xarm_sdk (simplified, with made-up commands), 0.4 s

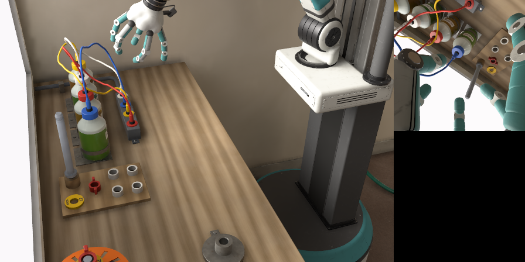R 716 87 380, 41 -22 -89, 41 91 -3, 69, tips 0 -43 147, 95 -31 141, 25 35 147, -25 34 147, -54 -17 151. Base. Camera 909 1335 998, -24 -77 -59, -95 30 0
arm.set_servo_cartesian([716.2, 87.2, 380.2, -178.1, 27.5, 156.4])
arm.set_gripper_position(373)
arm.move_thumb(0.0, -42.9, 146.8)
arm.move_index(94.9, -30.8, 141.4)
arm.move_middle(25.1, 34.6, 146.7)
arm.move_ring(-25.1, 34.4, 146.7)
arm.move_little(-54.0, -17.4, 151.3)
base.move(0.0, 0.0, 0.0)

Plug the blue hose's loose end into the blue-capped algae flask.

arm.set_servo_cartesian([664.7, 88.3, 398.9, -178.0, 25.2, 156.3])
arm.set_gripper_position(372)
arm.move_middle(24.9, 35.0, 147.0)
arm.move_ring(-24.9, 34.7, 147.0)
arm.move_little(-44.0, -14.1, 146.9)
base.move(0.0, -0.1, 0.0)
